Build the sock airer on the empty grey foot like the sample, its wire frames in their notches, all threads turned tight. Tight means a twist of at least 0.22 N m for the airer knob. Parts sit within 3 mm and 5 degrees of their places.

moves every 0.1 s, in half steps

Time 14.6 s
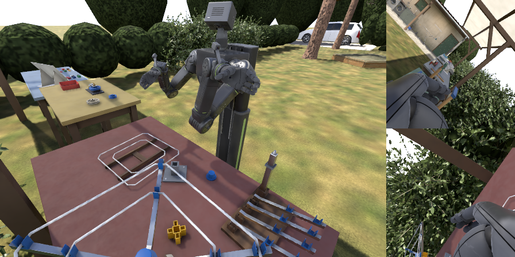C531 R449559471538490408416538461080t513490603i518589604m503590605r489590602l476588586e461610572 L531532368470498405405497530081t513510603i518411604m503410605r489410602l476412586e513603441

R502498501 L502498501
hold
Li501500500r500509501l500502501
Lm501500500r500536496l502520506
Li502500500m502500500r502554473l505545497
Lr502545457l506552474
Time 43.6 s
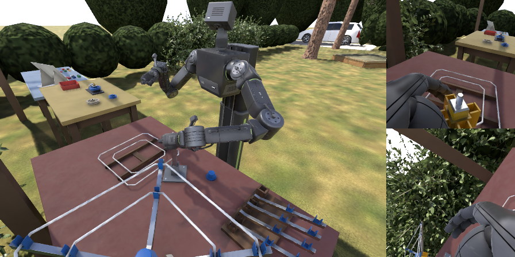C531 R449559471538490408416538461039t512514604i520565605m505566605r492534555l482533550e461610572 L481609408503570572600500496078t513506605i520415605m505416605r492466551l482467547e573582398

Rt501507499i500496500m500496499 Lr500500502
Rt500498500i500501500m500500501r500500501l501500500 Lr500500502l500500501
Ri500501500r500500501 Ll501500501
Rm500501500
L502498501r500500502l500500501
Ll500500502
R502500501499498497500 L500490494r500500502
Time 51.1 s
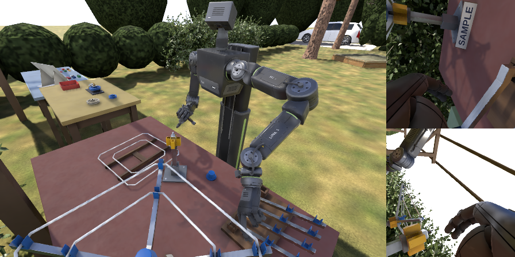C531 R486609442459527413537418457040t512513604i520565605m505565605r492534556l483533550e502628564 L550631327544577454572500569078t513506605i520415605m505416605r492466556l482467550e597553399

R519522486507496453500
R518522488507496453500
R519520486508496454500
R519522486508496454500e491500485
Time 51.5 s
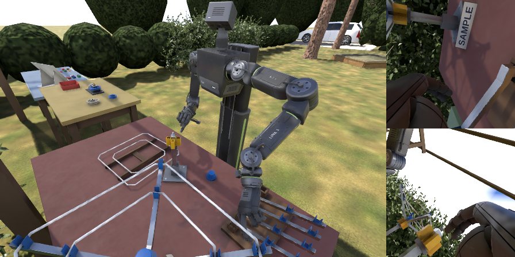C531 R490613440471540413514412454040t512513604i520565605m505565605r492534556l483533550e503628562 L550631327544577454572500569078t513506605i520415605m505416605r492466556l482467550e597553399

R520522484508496454500e492500484
R521524485508496454500e496500483
R521522485508496454500e501500483
R521524485508496454500e503500482
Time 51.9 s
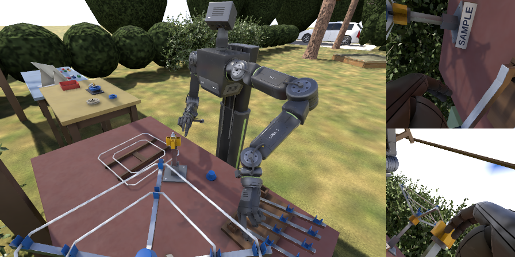C531 R494617437485551415491414450040t512513604i520565605m505565605r492534556l483533550e502628559 L550631327544577454572500569078t513506605i520415605m505416605r492466556l482467550e598553399

R521526485508498454500e504500480
R522526483510498454500e507500479
R522528483512498455500e507500479
R523528481513498453500e508500475
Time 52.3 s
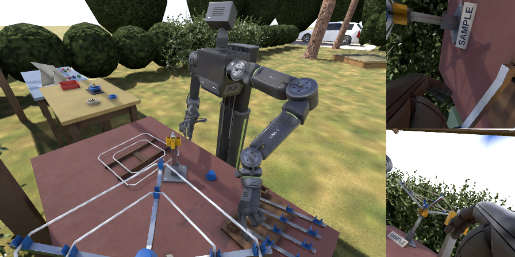C531 R498623433501557418469422445040t512513604i520565605m505565605r492534556l483533550e503628556 L550631327544577454572500569078t513506605i520415605m505416605r492466556l482467550e598553399

R526528480512500455500e510500476
R526530480512500455500
R525530482512500460500
R521524487511500468500
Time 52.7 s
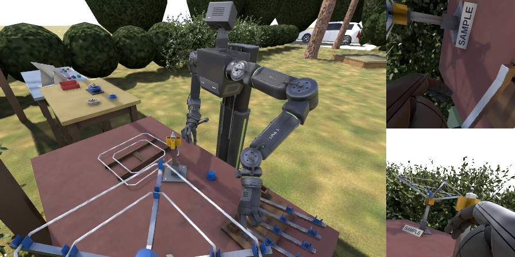C531 R502628430518560422450437440040t512513604i520565605m505565605r492534556l483533550e505628552 L550631327544577454572500569078t513506605i520415605m505416605r492466556l482467550e598553399

R515516491507500477500
R508508497
hold
R501500503
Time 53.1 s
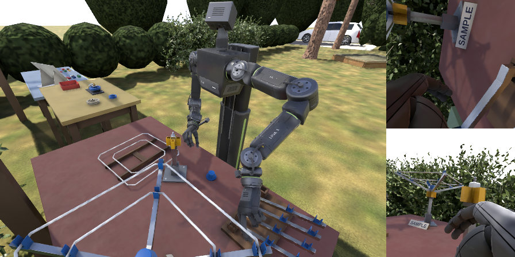C531 R504630428524561424444445438040t512513604i520565605m505565605r492534556l483533550e506628550 L550631327544577454572500569078t513506605i520415605m505416605r492466556l482467550e598553399

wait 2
L507510494t500495500i500505500m500505500
L512522486498500499500t500490500i500511500m500511500
L518530482t500489500i500511500m500512500
L518528482t500490500i500511500m500512500
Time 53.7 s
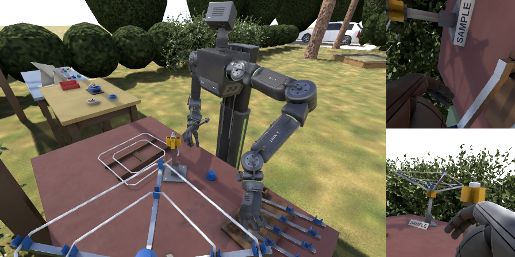C531 R504630428524561424444445438040t512513604i520565605m505565605r492534556l483533550e506628550 L551634325544577454572500569060t513497605i520425606m505425605r492466556l482467550e597556399

L517524485t500490500i500511500m500512500
L514520488t500490500i500511500m500512500
Lt500491500i500511500m500507500
L505504498t500491500i500506500m500505500
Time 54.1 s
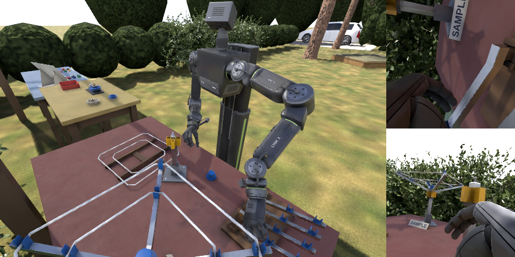C531 R504630428524561424444445438040t512513604i520565605m505565605r492534556l483533550e506628550 L554638322544577454572500569036t513486605i520438606m505438605r492466556l482467550e596558399

Lt500500499i500502499
Lt500495499i500504499m500506499r500500499l500500499
Lt500500499i500501500m500501500r499500500l501500500
Lt500494499i500503500m500502499r500500499l500500499
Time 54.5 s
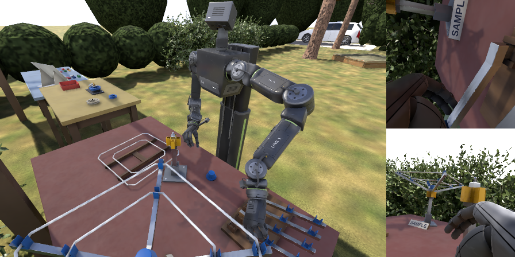C531 R504630428524561424444445438040t512513604i520565605m505565605r492534556l483533550e506628550 L554639322544577454572500569026t513482604i520442605m505443605r492466555l482467550e596558399

Lt500497500i500502500m500504500r500500501l500500501
Li500504500
Lt500497501i500504501
Li500504500m500504500
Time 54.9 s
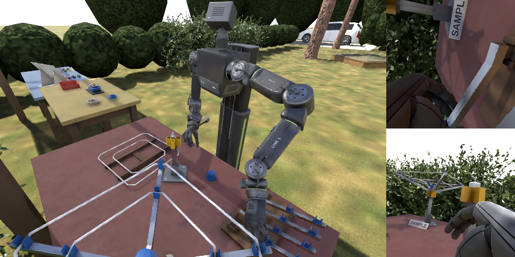C531 R504630428524561424444445438040t512513604i520565605m505565605r492534556l483533550e506628550 L554639322544577454572500569020t513478604i520445605m505446605r492466556l482467551e596558399

Lt500496500i500505500m500505500
Lt500495500i500506500l500500499
Lt500495500i500505500m500505500
Lt500495500i500506500m500505500
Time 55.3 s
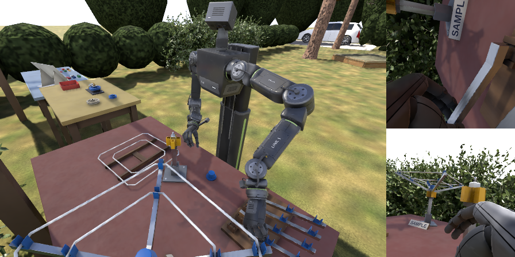C531 R504630428524561424444445438040t512513604i520565605m505565605r492534556l483533550e506628550 L554639322544577454572500569011t513474605i520450606m505450605r492466556l482467550e596558399

Lt500499500i500502500m500501500
Lt500495498i499504498m500501498r500500499
Lt501490497i499505498m500503498r500500497l501500498
L501496503
L501482503
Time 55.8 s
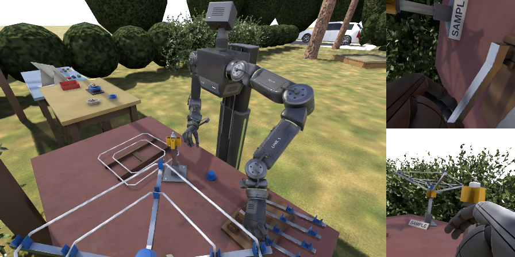C531 R504630428524561424444445438040t512513604i520565605m505565605r492534556l483533550e506628550 L554639322544577454572500569008t513473604i520452606m506452605r492466554l482467548e596558399

L498466504i499506498r500500498l501500498
L499454502r500500498
L501452503m499504498r500500498l500500498
L501464503
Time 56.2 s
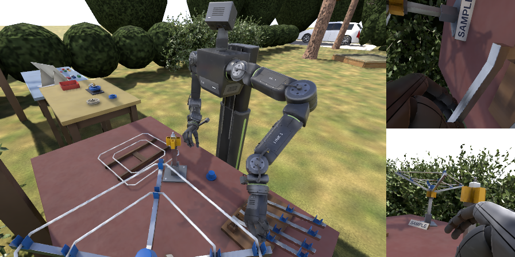C531 R504630428524561424444445438040t512513604i520565605m505565605r492534556l483533550e506628550 L554633322544577454572500569008t513473605i520452606m506452605r492466552l483467546e597554399

Lr500500498l500500498
hold
hold
L496488514499508497500r500499498l500499499
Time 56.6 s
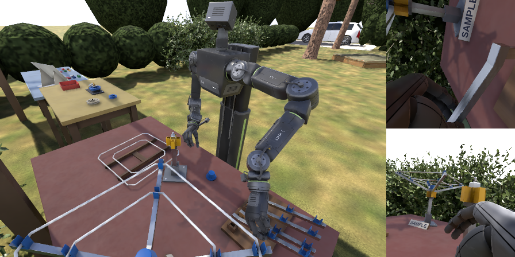C531 R504630428524561424444445438040t512513604i520565605m505565605r492534556l483533550e506628550 L554630322544577454572500569008t513473605i520452606m505452605r492467550l482467545e598553399

L489478528499516497500
L479462545498530499500
L470452557500538500500
L463446563500544500500
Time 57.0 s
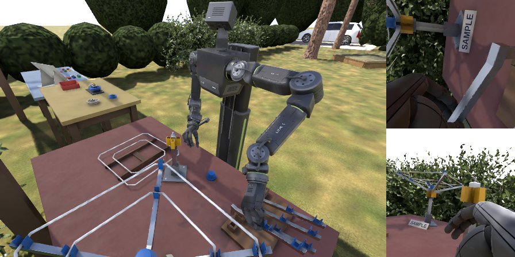C531 R504630428524561424444445438040t512513604i520565605m505565605r492534556l483533550e506628550 L550625328538576447581500559008t513473605i520452606m505452605r492466548l482466544e601546401

L458442565501546498500r500499499l500499499
L454442563501548498500
L452440563500548500500
L449440561500548500500
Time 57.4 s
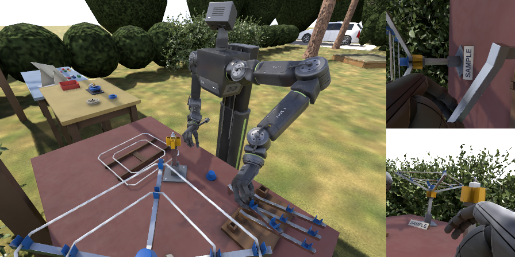C531 R504630428524561424444445438040t512513604i520565605m505565605r492534556l483533550e506628550 L543616338523576439594499534008t513473605i520452606m505452605r492465548l482465543e604536405

L446440562500548500500
L444438561500550500500
L442436561500550500500
L439434559499550502500
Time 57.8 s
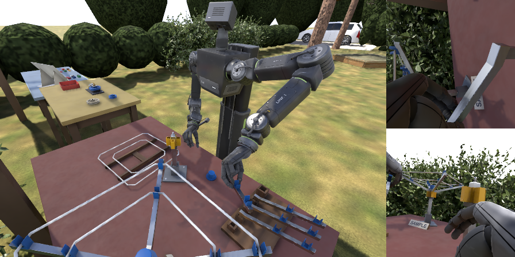C531 R504630428524561424444445438040t512513604i520565605m505565605r492534556l483533550e506628550 L533606348505575435600499507008t513473605i520452606m505452605r492465548l482465543e605527408

L436434560499548502500
L432432560499548502500
L427432561499548502500
L421432560499550502500
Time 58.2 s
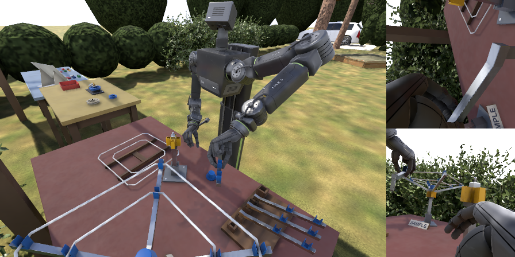C531 R504630428524561424444445438040t512513604i520565605m505565605r492534556l483533550e506628550 L521595358487575435598499479008t513473605i520452606m505452605r492465548l482465543e601517411

L416432561501550503500
L412434561500550504500
L409436562498548504500
L402440563498548504500
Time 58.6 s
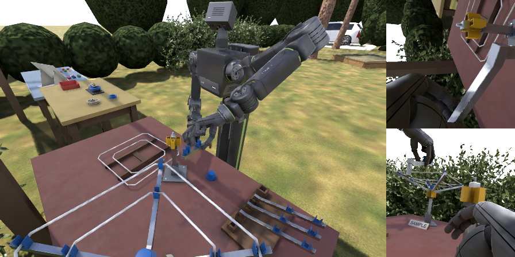C531 R504630428524561424444445438040t512513604i520565605m505565605r492534556l483533550e506628550 L506584368468575442588500452008t513473605i520452606m505452605r492465548l482465543e593509412

L400446564498550504500
L394452562498550504500
L394460562498550506500
L394470562498548506500
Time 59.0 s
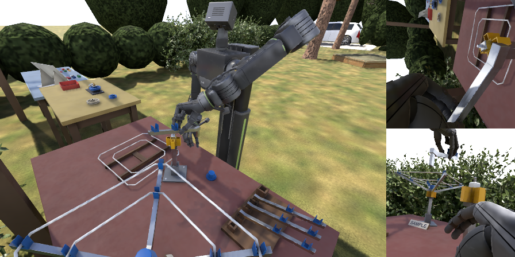C531 R504630428524561424444445438040t512513604i520565605m505565605r492534556l483533550e506628550 L488576379452574452571500429008t513473605i520452606m505452605r492465548l482465543e582505410

L396478563500548504500
L399488562500548504500
L404494560500548504500
L410504560498550504500
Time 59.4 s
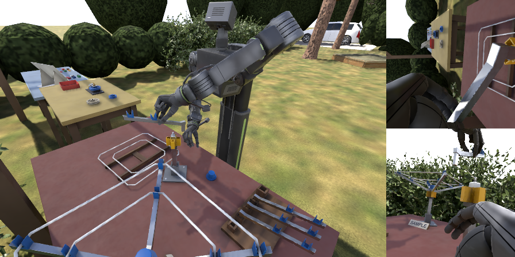C531 R504630428524561424444445438040t512513604i520565605m505565605r492534556l483533550e506628550 L470574390440573467548501412008t513473605i520452606m505452605r492465548l482465543e568507405

L419512560498550504500
L429522561498550504500
L440528562500548504500
L456534560501546503500
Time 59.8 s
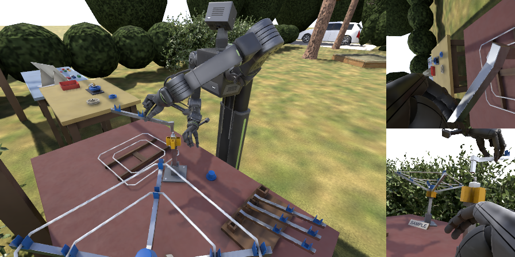C531 R504630428524561424444445438040t512513604i520565605m505565605r492534556l483533550e506628550 L459577399433572483524500403008t513473605i520452606m505452605r492465548l482465543e554512403

L470538557501542503500
L485532546501534503500
L495524533501524503500
L500512520
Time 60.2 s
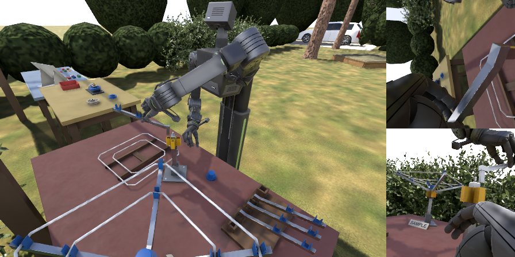C531 R504630428524561424444445438040t512513604i520565605m505565605r492534556l483533550e506628550 L454583409430571501500501400008t513473605i520452606m505452605r492465548l482465543e546517401

hold
hold
hold
L501504503497500501500
L501512503m500503499r499499500
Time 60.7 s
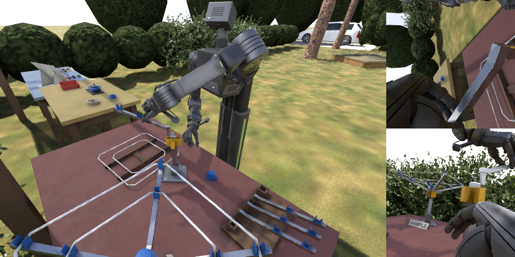C531 R504630428524561424444445438040t512513604i520565605m505565605r492534556l483533550e506628550 L454584410430571503498501400008t513473605i520452606m505452605r492465548l482465543e545518401

L501518503
L501520503
L501520503
L501518503
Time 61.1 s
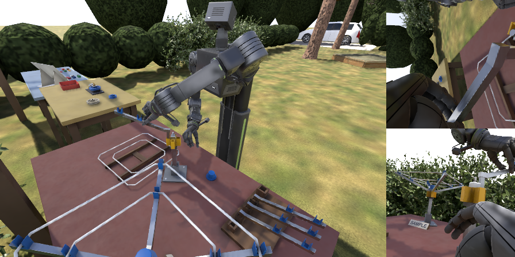C531 R504630428524561424444445438040t512513604i520565605m505565605r492534556l483533550e506628550 L454588410429571502497501400008t513473605i520452606m505452605r491464548l482465543e545520401

hold
L501504503
hold
hold
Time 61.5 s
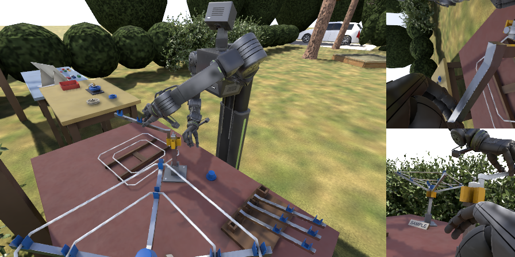C531 R504630428524561424444445438040t512513604i520565605m505565605r492534556l483533550e506628550 L453589410429571502498501400008t513473605i520452606m505452605r491464548l482465543e544520400

hold
hold
L502506501501498503500
L501514498
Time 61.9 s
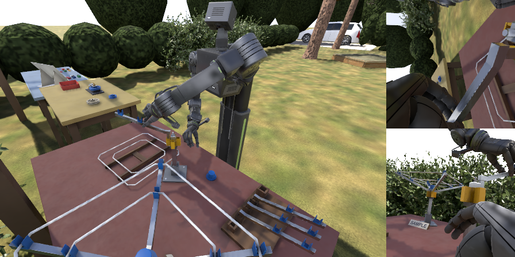C531 R504630428524561424444445438040t512513604i520565605m505565605r492534556l483533550e506628550 L453590409429570502498501400008t513473605i520452606m505452605r491464548l482465543e544521400

L501522498503496503500
L498522499501498503500
L497522501
L498520504
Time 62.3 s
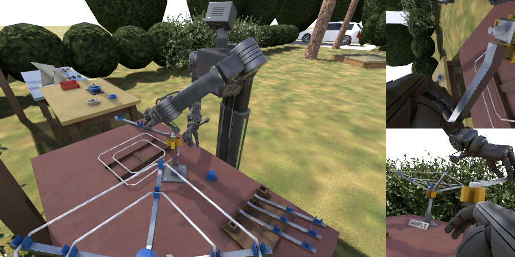C531 R504630428524561424444445438040t512513604i520565605m505565605r492534556l483533550e506628550 L453594409428569502499502400008t513473605i520452606m505452605r491464548l482465543e544524399

L498514504
hold
hold
hold
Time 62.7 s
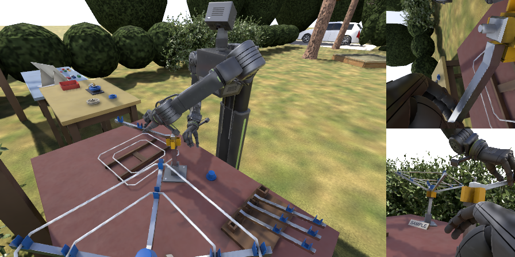C531 R504630428524561424444445438040t512513604i520565605m505565605r492534556l483533550e506628550 L453596409428569502499502400008t513473605i520452606m505452605r491464548l482465543e543525399

Lt501493498i499505498m500503499
Lt500498500i500502500m500501500
Lt500501500i500499500m500499500
Lt500501500i500498500m500498500
Lt500502500i500498500m500498500
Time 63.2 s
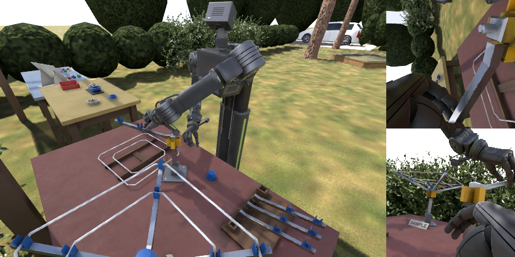C531 R504630428524561424444445438040t512513604i520565605m505565605r492534556l483533550e506628550 L453596409428569502499502400011t513474605i520451606m505450606r491464548l482465543e543525399

Lt500502500i500497500m500497500
Lt500505500i500493500m500494500r500501501l500500501
Lt500506500i499491500m500492500r500502503l501502502
Lt500504500r500501502l500502505
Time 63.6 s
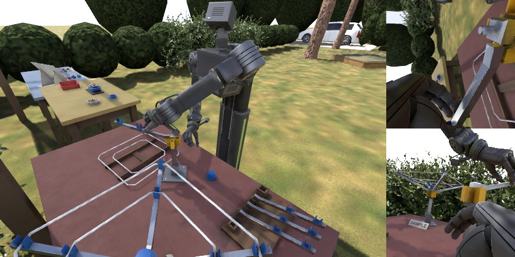C531 R504630428524561424444445438040t512513604i520565605m505565605r492534556l483533550e506628550 L453596409428569502499502400021t513478605i520445606m506445606r491465549l482466544e543525399

Lr501502503l500501503
Lr500501505l500500502
Ll501500501
Lr500499503l501500501
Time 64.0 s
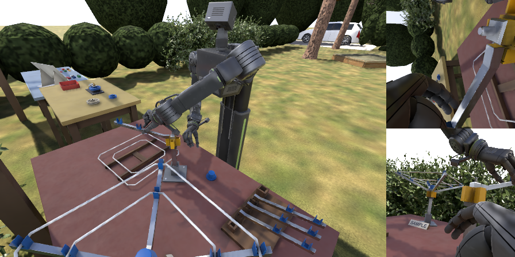C531 R504630428524561424444445438040t512513604i520565605m505565605r492534556l483533550e506628550 L453596409428569502499502400027t513480605i520441606m506441606r492467554l482467547e543525399

Lr500500501l500500501
L503496503r500500501l500500501
Lr500500501l500500501
L506494502l500500501
L514486502l500500501
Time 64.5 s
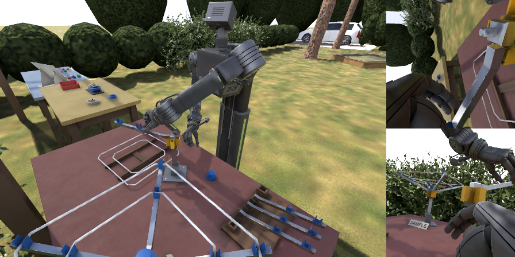C531 R504630428524561424444445438040t512513604i520565605m505565605r492534556l483533550e506628550 L453595409428569502499502400027t513480605i520441606m506441606r492466555l482467549e544525398

L527474503
L538464503l501500501
L543458501500498500500
L544466494501490498500
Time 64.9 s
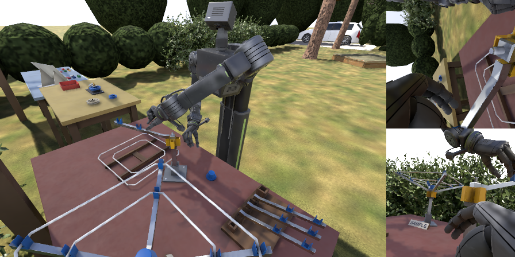C531 R504630428524561424444445438040t512513604i520565605m505565605r492534556l483533550e506628550 L459590409428569501499502400027t513480605i520441606m506441606r492466556l482467550e550521399

L542476487501480498500
L542488476502468496500
L544496466502460494500
L545502460503454493500
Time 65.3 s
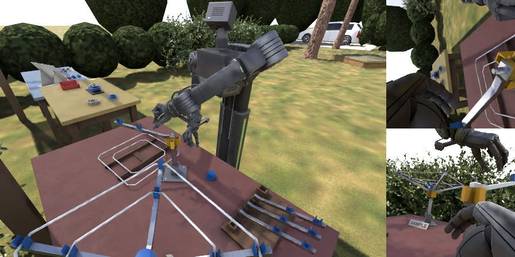C531 R504630428524561424444445438040t512513604i520565605m505565605r492534556l483533550e506628550 L466588404430570491515502401027t513480605i520441606m506441606r492466556l482467550e561518399

L545506458501454492500
L544510456500454494500
L544512456500454494500
L543514455500452494500
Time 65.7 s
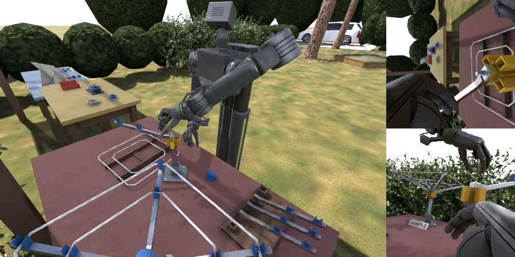C531 R504630428524561424444445438040t512513604i520565605m505565605r492534556l483533550e506628550 L474589396437573473542502409027t513480605i520441606m506441606r492466556l482467550e570517400

L543516455500452494500
L543520455499454493500
L543522453499454493500
L543522453499454493500
